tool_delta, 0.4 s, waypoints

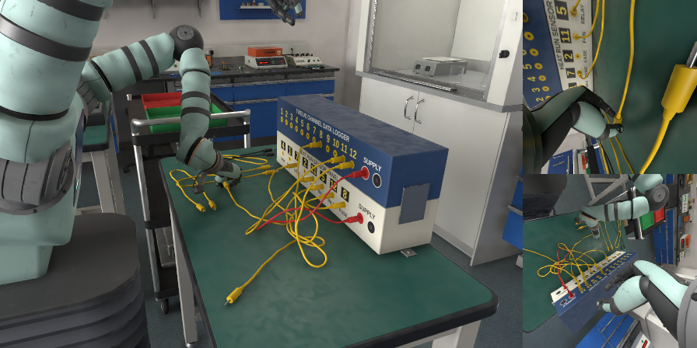R 54 6 693, 56 80 -21, -31 43 85, 9, tips 13 24 104, 13 54 105, 5 37 63. L -99 442 963, -21 76 61, -95 -2 -30, 8, tips 13 -25 104, 13 -54 105, 5 -37 62. Base. Camera 458, 0 39 92, 100 1 0

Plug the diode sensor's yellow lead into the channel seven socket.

R501500500500500500501t500500500i499501500m500500500 L504500505500500500500t500501500i500500500m500500500 B500500500
